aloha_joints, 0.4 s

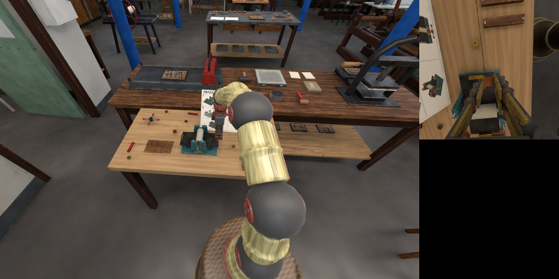R joints 21 14 47 63 0 57 -75, 628 -235 166, 0 -1 -100, -81 59 0, 24. Torso joints 276. Base. Head -29 48. Camera 48 150 906, 58 -32 -75, -48 -88 0
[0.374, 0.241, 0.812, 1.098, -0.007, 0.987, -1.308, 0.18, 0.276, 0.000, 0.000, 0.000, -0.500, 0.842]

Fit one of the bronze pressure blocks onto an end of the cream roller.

[0.227, 0.253, 0.772, 1.081, -0.005, 1.033, -1.208, 0.00, 0.276, 0.000, 0.000, 0.000, -0.500, 0.842]
